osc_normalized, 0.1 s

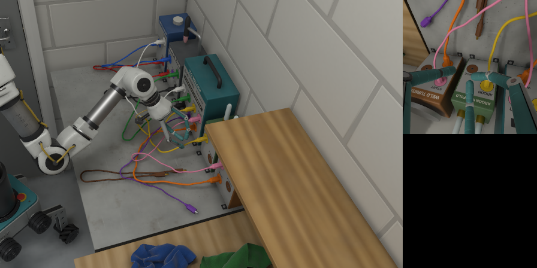R 438 -639 176, 29 -50 -82, 87 49 1, 22, tips 0 -35 199, 8 4 200, -7 4 200. Base. Camera -438 -1157 1372, 59 30 -75, 58 -81 13

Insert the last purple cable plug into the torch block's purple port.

[-0.084, -0.115, -0.001, 0.003, -0.003, -0.059, 0.75, 0.000, 0.000, 0.000, 0.000, 0.000, 0.000, 0.000, 0.000, 0.000, 0.000, 0.000, 0.000]
